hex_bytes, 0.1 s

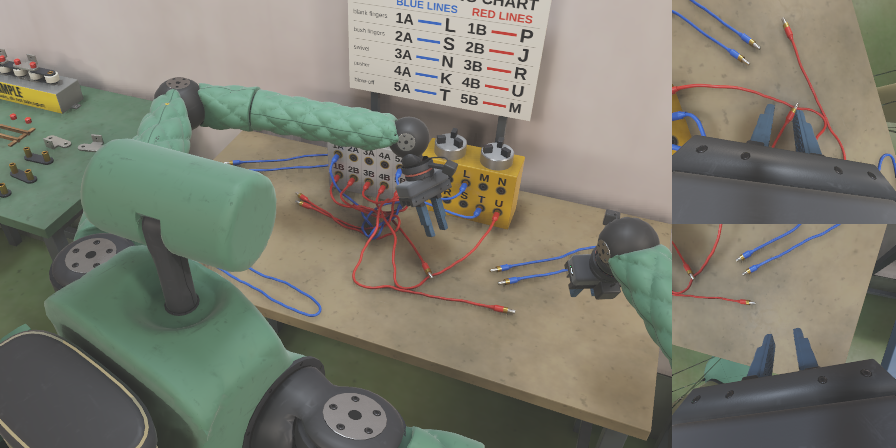R 425 897 856, -1 91 42, 100 0 3, 27. L 187 959 1113, 29 87 -39, -80 0 -60, 27. Base. Camera 1076, -2 65 76, 100 3 0

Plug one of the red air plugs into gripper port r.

800800800800800800C097B584088076A7DB919C09800800800
